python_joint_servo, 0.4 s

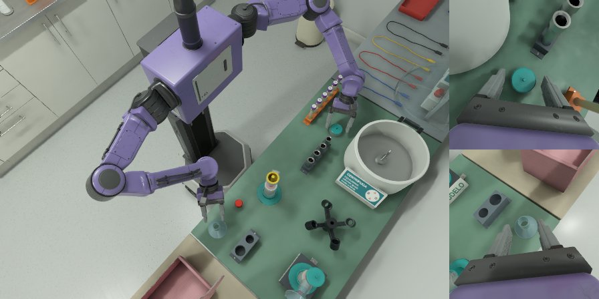R joints 126 67 21 139 5 95 100, 408 -355 97, 47 -46 -75, -69 -72 0, 54. L joints 87 62 63 86 115 47 -79, 553 296 36, 22 -51 -83, -92 -40 0, 76. Torso joints 828. Base. Camera 645 -454 1202, -32 28 -91, 76 65 -7
right.servo_j([2.204, 1.168, 0.364, 2.429, 0.082, 1.654, 1.740])
right.gripper.move(0.054)
left.servo_j([1.524, 1.091, 1.101, 1.495, 2.007, 0.824, -1.383])
left.gripper.move(0.076)
torso.move(0.828)
base.move(0.000, 0.000, 0.000)

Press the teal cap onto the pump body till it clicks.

left.servo_j([1.485, 1.055, 1.108, 1.466, 2.027, 0.783, -1.382])
